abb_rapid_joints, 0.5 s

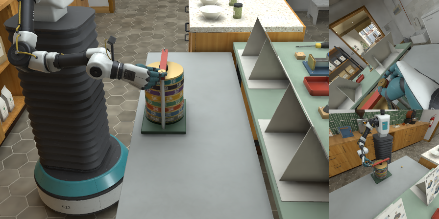R joints 3 43 97 50 -20 73, 573 -406 263, 68 68 -27, 71 -70 0, 10, tips 15 30 124, 16 65 125, 7 44 69, -10 40 61, -21 40 55. Torso joints 400. Base. Camera 831 -1593 878, -17 83 -54, 98 19 -2
MoveAbsJ [3.4,43.3,96.8,50.5,-20.5,73.2], vmax, fine, tool0;
g_MoveTo 9.8;
Set_thumb [15.2,29.5,124.0];
Set_index [16.0,64.5,125.1];
Set_middle [6.6,44.0,69.1];
Set_ring [-9.6,40.3,61.2];
Set_little [-20.8,40.0,55.1];
Set_torso [400.2];
Set_base [0.0,0.0,0.0];

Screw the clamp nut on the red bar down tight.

MoveAbsJ [2.3,32.0,97.6,-0.4,-24.3,113.3], vmax, fine, tool0;
g_MoveTo 0.0;
Set_thumb [19.3,66.9,106.4];
Set_index [22.9,28.0,105.3];
Set_middle [6.7,44.1,64.3];
Set_ring [-9.5,41.2,56.6];
Set_little [-21.1,40.7,52.1];
Set_base [0.1,0.0,0.0];
